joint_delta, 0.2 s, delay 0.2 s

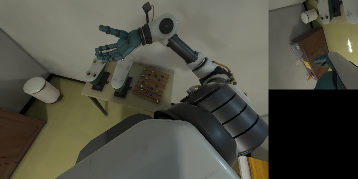R joints 8 55 122 -70 55 -61, 380 -118 539, 20 92 33, 37 24 -90, 96, tips 15 -12 123, 21 106 124, 4 106 125, -13 107 122, -28 104 102. Torso joints 441. Base. Head -33 61. Camera 46 -41 785, 40 -26 -88, -54 -84 0

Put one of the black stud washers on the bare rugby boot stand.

R378522484676283799500t500500500 B500500500
